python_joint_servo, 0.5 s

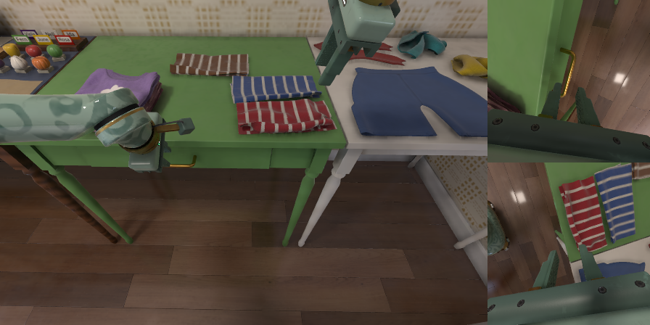R joints 133 35 -97 95 -108 99 -60, 592 -138 1007, 27 12 -96, 96 -2 27, 35. L joints 111 44 -108 114 -142 81 -35, 580 188 794, 43 0 -90, -90 -1 -43, 25. Torso joints 172. Base. Head 0 50. Camera 223 0 1198, 64 0 -77, 0 -100 0
right.servo_j([2.325, 0.610, -1.699, 1.667, -1.893, 1.721, -1.040])
right.gripper.move(0.035)
left.servo_j([1.942, 0.771, -1.880, 1.992, -2.474, 1.405, -0.602])
left.gripper.move(0.025)
torso.move(0.172)
base.move(0.000, 0.000, 0.000)
head.move(0.001, 0.873)

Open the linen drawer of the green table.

left.servo_j([1.872, 0.741, -1.888, 1.913, -2.512, 1.342, -0.587])
left.gripper.move(0.022)
